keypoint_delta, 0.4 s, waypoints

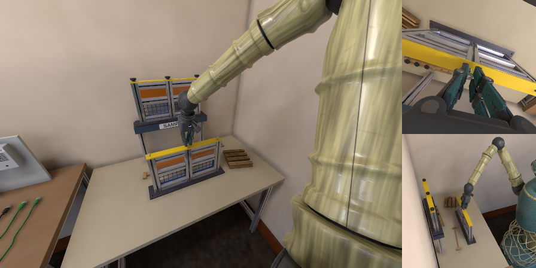R -74 381 590, -10 97 20, -89 0 -45, 13. Base. Head -31 30. Camera 679, 0 50 87, 100 0 0

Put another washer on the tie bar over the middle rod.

R500503499494500497505500503 B500500500
